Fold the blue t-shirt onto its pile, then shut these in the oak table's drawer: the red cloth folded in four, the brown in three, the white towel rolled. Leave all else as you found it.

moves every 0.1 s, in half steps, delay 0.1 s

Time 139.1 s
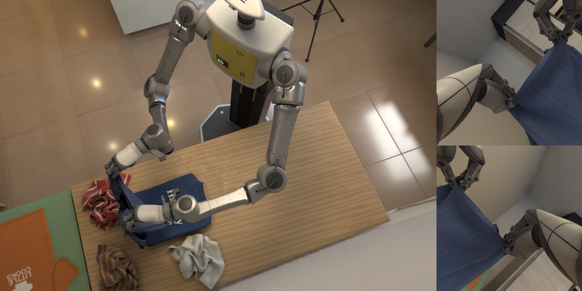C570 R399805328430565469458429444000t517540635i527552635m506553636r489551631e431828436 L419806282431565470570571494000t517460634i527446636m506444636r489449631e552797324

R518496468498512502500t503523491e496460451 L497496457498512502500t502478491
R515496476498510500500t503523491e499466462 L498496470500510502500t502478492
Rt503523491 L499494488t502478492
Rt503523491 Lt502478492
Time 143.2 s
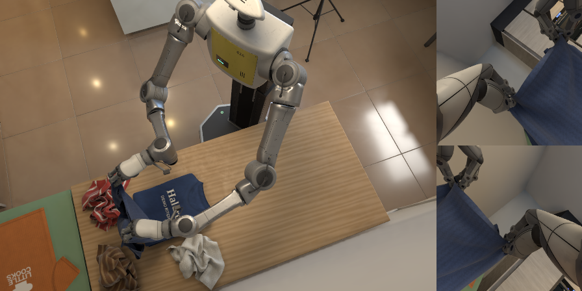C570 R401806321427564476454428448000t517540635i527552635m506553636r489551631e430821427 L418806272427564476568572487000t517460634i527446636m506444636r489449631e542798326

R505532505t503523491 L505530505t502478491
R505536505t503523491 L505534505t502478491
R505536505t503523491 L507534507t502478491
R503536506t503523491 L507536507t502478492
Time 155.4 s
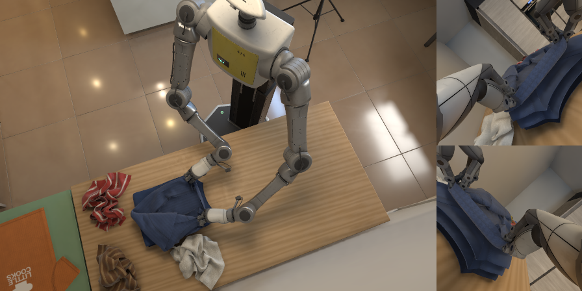C570 R467893343447583482437448443000t517540635i526552635m506553636r489551631e456836430 L483893295447583483585553493000t517460635i527445636m507444637r489449631e588834353

R498496502503500492500t498489500i500517501m500522502r500521500 L500498502503500490500t498511500i499484501m499484499r500479500
R498496502503500490500t498486500i499520499m500518500r500518501 L498498502503500490500t498514500i500483500m500484499r500485500
R500496504503500490500t498487501i499517499m500511500r500512500 L498494502503500490500t498515501i499484499m500488500r500491499
R498496504503500490500t499495500i499507499m500503499 L498496504503502490500t498510500i499494499m500496500r500495500
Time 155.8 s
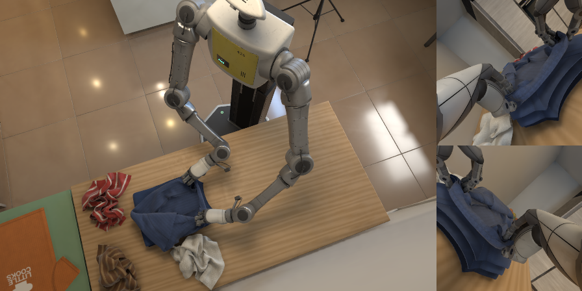C570 R467893343453587485433454441025t515530634i525570635m506572636r489572632e454836431 L483894294453587484588547494024t515469634i526429637m506428635r489430632e589831350

R500498504503500488500i500501500 L500498504503502488500t499508500
R500500502503500488500t500501500 L500498502503500488500m500501500
R500498502503500488500 L500498502503500488500i500501500
R502498502503500488500 L504500502503500488500t499503501i500501500r500501500
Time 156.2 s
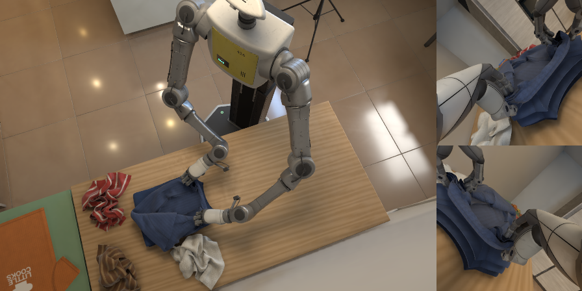C570 R467893343461591487430461440031t515527634i525574635m506574635r489574631e452836432 L483893294460591487592539495032t515474633i525426636m506426635r489426631e590826345

R511500505503500490500 L513500508503500490500t500495500i500504499m500502499r500504500
R523502511503500492500 L525500511503500492500t501489499i500506499m500503499r500505500
R531500514501500492500 L531500514503500492500t501486497i499508498m500504499
R531498514501500492500e510502499 L531498514503500492500t500491498i499505499r500503500e519488496
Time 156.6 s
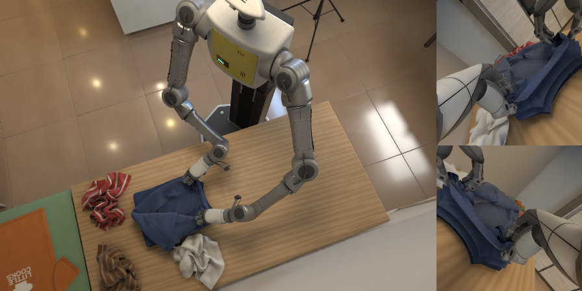C570 R471894344467594489427468439030t515528634i525574635m506574635r489574631e452836433 L487894296467594489594532496022t516468633i525430635m506428635r489430632e592821341

R529500513503500492500e511500495 L529498511503500492500t499498500i500502500m500503500r500503500
R527500511503500492500 L527500513503500492500t499503501m500501500r500503500
R529500511503500492500 L527498511503502492500t499504502i501499501r500503500
R529496511503500492500 L527494511503502492500t499503501m500501500r500503500
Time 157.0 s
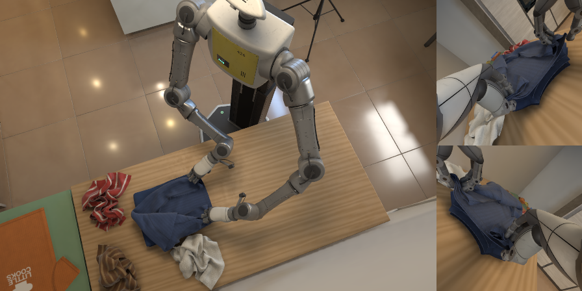C570 R477894346473596491425473439030t515528634i525574635m506574635r489574631e454837434 L494895298473596491596527496015t516464633i524434634m506431634r489434632e597818339

R529474513504500486500 L529472511504500486500t499503501
R529450513506500481500 L527450513506500481500r500502500
R527440513507500479500e493496495 L527438511509500479500t499505501i500495501m500496501r500492500
R521440511507500479500e491494493 L523436509509500479500t499506501i500494501m500495501
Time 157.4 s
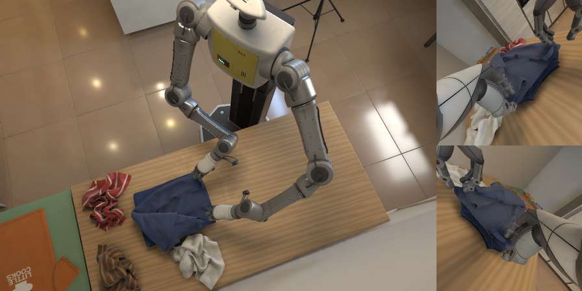C570 R485887349484599495423485438030t515528634i525574635m506574635r489574631e455838435 L500888300484598494599516497018t516467634i525433635m506432634r489436632e602805333

R485440508510496483500 L497438496507500479500t499505500i500494500r500492500
R447440508512492485500 L466438480505502478500r500495500
R426442509512490485500 L451438472503502478500m500499500
R426444509512488483500 L449438474502500480500
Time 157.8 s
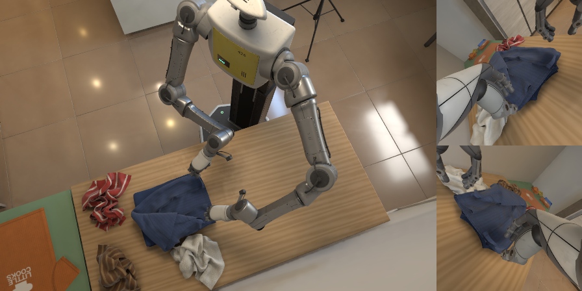C570 R480875350498600502424499434030t515528634i525574635m506574635r489574631e448837436 L499875298499600498600501497029t515472634i525426635m506427635r489427632e596785321

R431442508512488485500e431470504 L453438474500500480500
R433440508512490485500e416450494 L455438474500500480500
R431440508512490485500e420446496 L453438472502500480500
R435444508512490487500e439458503 L455444474502500482500
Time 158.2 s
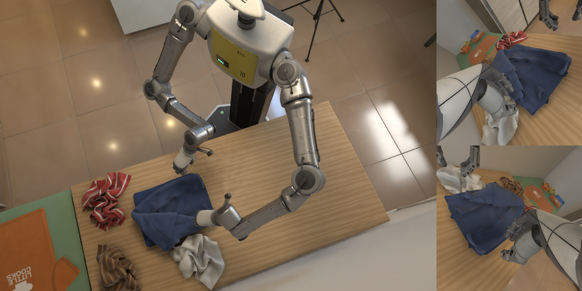C570 R464862352509599511431514429030t515528634i525574635m506574635r489574631e432830438 L489863291514599499599486497030t515472634i525426635m506426635r489425632e581772315

R459466505507494491500 L471464487499500490500
R488486503 L492486499498500496500
hold
hold
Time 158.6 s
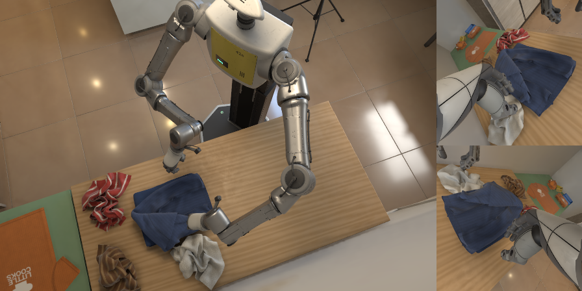C570 R457856353514598516435521427030t515528634i525574635m506574635r489574631e423824438 L484857288521598500598479497030t515472634i525426635m506426635r489425632e571767314

hold
L498498504
R496502503 L495498505
R495502505 L496498503
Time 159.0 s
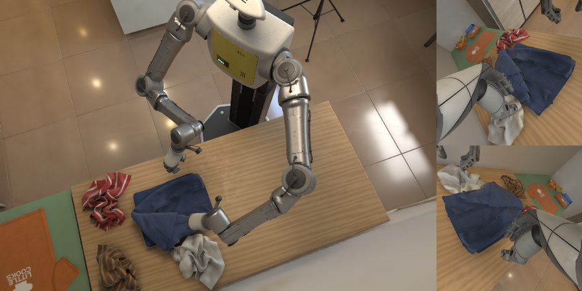C570 R457856353514598516435521427030t515528634i525574635m506574635r489574631e423824438 L484857288521598500598479497030t515472634i525426635m506426635r489425632e571767314

L498498504
hold
hold
hold
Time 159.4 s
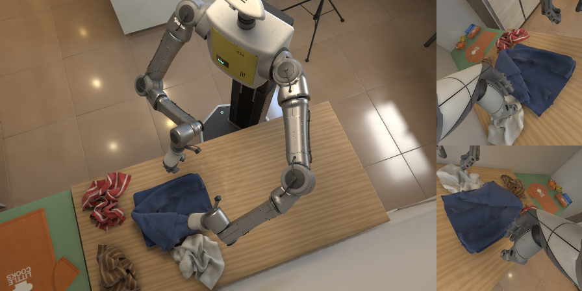C570 R457857353514598516435521427030t515528634i525574635m506574635r489574631e423825439 L484857288521598500598479497030t515472634i525426635m506426635r489425632e570767314

B500499501
B502494506
B504487512
B506480518
